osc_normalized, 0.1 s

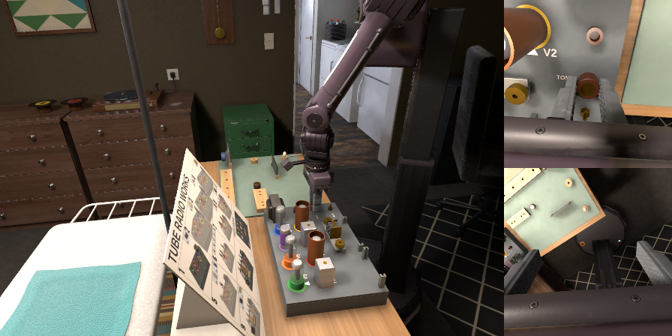R 436 88 574, 0 0 -100, 0 -100 0, 110. L 179 483 69, 0 0 -100, 47 -88 0, 24. Base. Camera 41 1250 595, 35 -81 -46, -93 -38 -5

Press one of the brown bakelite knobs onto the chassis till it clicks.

[0.000, 0.000, 0.000, 0.000, 0.000, 0.000, -1.00, -0.001, -0.001, -0.003, 0.000, 0.000, 0.000, 0.34, 0.000, 0.000, 0.000]
